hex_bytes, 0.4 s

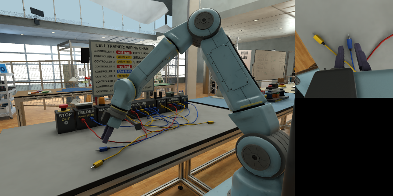R -152 242 559, -42 89 -19, -39 1 92, 25. Base. Camera 293, 0 17 99, 100 1 0

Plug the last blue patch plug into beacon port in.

7DA82787F7F4800816A83800800800
